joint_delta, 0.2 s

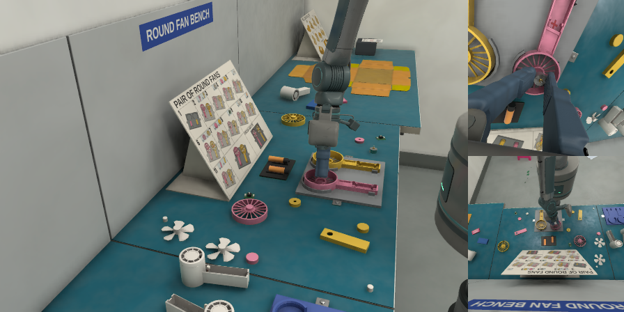R joints 2 47 121 45 22 -59, 458 49 50, -6 27 -96, -21 94 28, 20. Torso joints 256. Base. Camera 203 977 594, 43 -77 -46, -88 -48 -3

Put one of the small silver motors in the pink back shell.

R504513495521500475492 B500500500
